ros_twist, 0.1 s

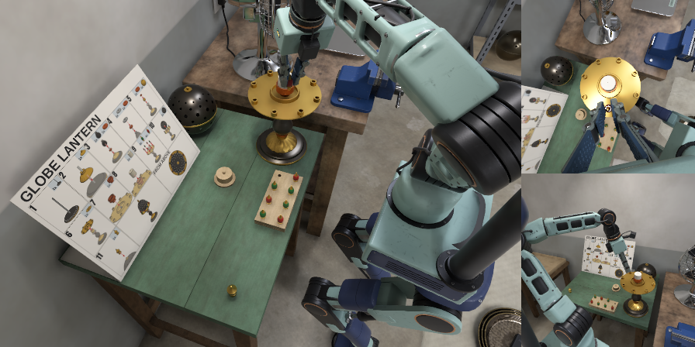R 393 -35 299, 23 -24 -94, -73 -69 0, 15. Camera 136 575 799, 29 -54 -79, -88 -48 0

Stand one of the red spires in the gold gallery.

twist: {linear: {x: 0.070, y: -0.218, z: 0.033}, angular: {x: 0.00, y: 0.00, z: 0.00}}
gripper: {position: 0.010}
